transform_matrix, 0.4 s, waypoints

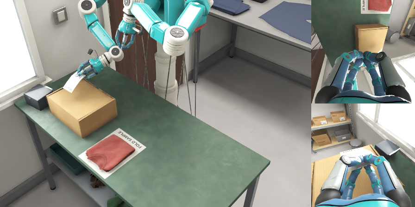R 527 -72 231, 89 -32 -33, -46 -58 -67, 0, tips 0 -7 121, 7 0 122, 0 6 122, -6 0 122. L 374 113 410, 33 -7 -94, 63 76 16, 5, tips 0 9 123, 9 0 124, 0 -9 123, -9 0 123. Base. Camera 1192 1290 1257, -50 -58 -64, -74 67 -3
right matrix: -0.021 -0.464 0.886 0.527 -0.746 -0.583 -0.323 -0.072 0.666 -0.667 -0.334 0.231; gripper: 0.000; thumb: 0.000 -0.007 0.121; index: 0.007 0.000 0.122; middle: 0.000 0.006 0.122; ring: -0.006 0.000 0.122
left matrix: -0.708 0.626 0.326 0.374 0.642 0.763 -0.069 0.113 -0.292 0.161 -0.943 0.410; gripper: 0.005; thumb: 0.000 0.009 0.123; index: 0.009 0.000 0.124; middle: 0.000 -0.009 0.123; ring: -0.009 0.000 0.123
base: 0.000 0.000 0.000

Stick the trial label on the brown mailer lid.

right matrix: -0.020 -0.464 0.886 0.522 -0.746 -0.583 -0.322 -0.054 0.665 -0.667 -0.335 0.226; thumb: 0.000 -0.001 0.118; index: -0.005 0.003 0.114; middle: 0.000 -0.009 0.113; ring: 0.012 0.003 0.109
left matrix: -0.707 0.625 0.332 0.375 0.642 0.764 -0.071 0.113 -0.298 0.163 -0.941 0.410; gripper: 0.004; thumb: 0.000 0.010 0.123; ring: -0.010 0.000 0.124
